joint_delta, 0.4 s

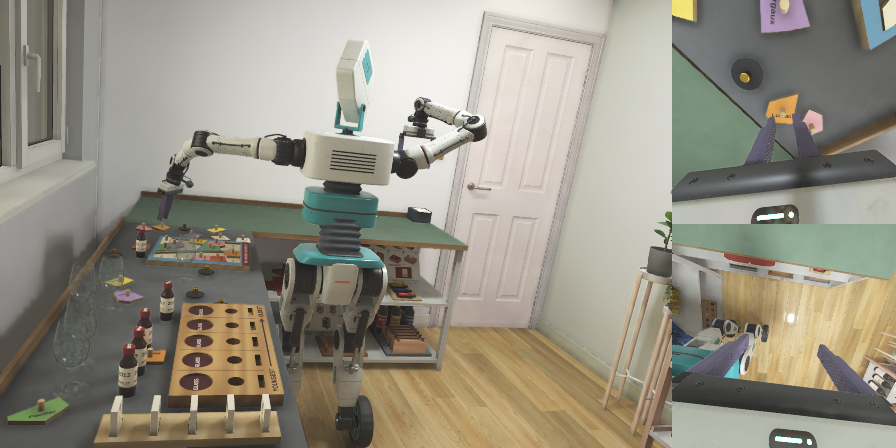R joints 17 124 12 115 -47 101 -152, 282 -373 423, 0 0 -100, 0 -100 0, 128. L joints 88 71 -117 56 -86 56 51, 457 685 58, 12 22 -97, -89 46 0, 31. Torso joints 375. Base. Camera -1830 495 614, 94 -25 -22, -22 -97 13

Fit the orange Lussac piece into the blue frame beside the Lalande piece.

R500500500499500501500500 L491477455478541461493500 B500500500
